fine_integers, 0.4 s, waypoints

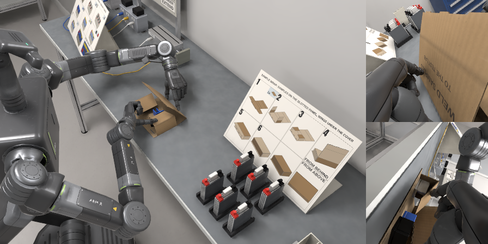R 407 168 46, 84 40 -36, -43 90 0, 69, tips 12 -8 122, 15 108 123, 6 44 74, -10 40 66, -22 39 59. L 527 225 28, -9 -28 -96, -21 94 -25, 70, tips 18 10 122, 14 -107 123, 6 -43 74, -10 -40 66, -21 -40 59. Base. Camera 324 -851 1055, 15 67 -72, 97 -23 0
40734,16788,4561,-4286,18982,2943,6879,1199,-813,12230,1522,10768,12283,635,4364,7404,-992,4021,6594,-2161,3890,5948,52658,22488,2782,3018,-29781,4096,6973,1796,953,12240,1442,-10701,12301,635,-4339,7425,-975,-4038,6611,-2092,-3961,5912,0,0,0

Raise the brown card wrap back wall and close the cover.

40875,16680,3531,-4401,19130,2694,6922,2187,-912,12266,2506,11179,12177,636,4365,7414,-993,4021,6605,-2142,3898,5923,52170,22292,2965,3897,-29641,4692,6835,1893,870,12240,1537,-11032,12160,637,-4343,7389,-969,-4041,6590,-2068,-3962,5913,1,2,0
